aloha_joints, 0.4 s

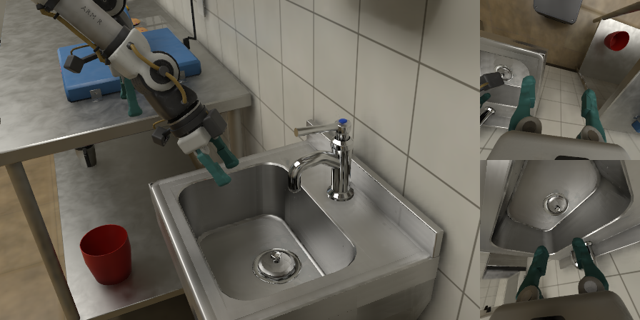R joints -56 51 -42 110 16 14 51, 502 -100 1016, 41 -29 -86, 57 82 0, 38. L joints -13 18 1 123 -1 38 15, 390 96 1088, 0 0 -100, 0 100 0, 72. Torso joints 810. Camera 313 -758 1457, 26 81 -53, 93 -36 -8
[-0.225, 0.322, 0.023, 2.150, -0.012, 0.671, 0.257, 1.00, -0.980, 0.892, -0.725, 1.921, 0.282, 0.240, 0.883, 0.52, 0.810]

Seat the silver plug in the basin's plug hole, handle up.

[-0.225, 0.321, 0.023, 2.151, -0.012, 0.670, 0.257, 1.00, -0.994, 0.890, -0.732, 1.931, 0.282, 0.244, 0.889, 0.52, 0.810]
